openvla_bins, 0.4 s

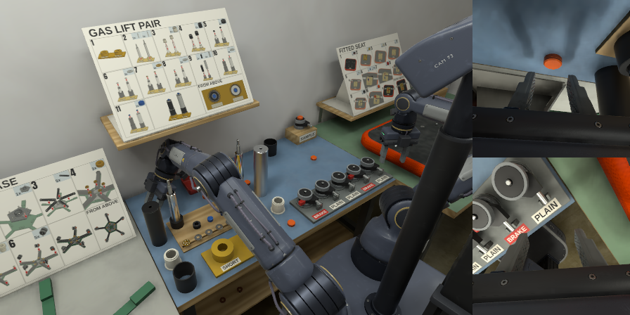R 558 5 1076, 5 83 56, 100 -3 -4, 61. L -290 181 1010, -39 91 15, 67 39 -63, 42. Base. Camera 1507, -4 -82 -56

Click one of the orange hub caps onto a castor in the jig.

128 128 128 128 128 128 141 129 139 136 128 128 128 97 128 128 128
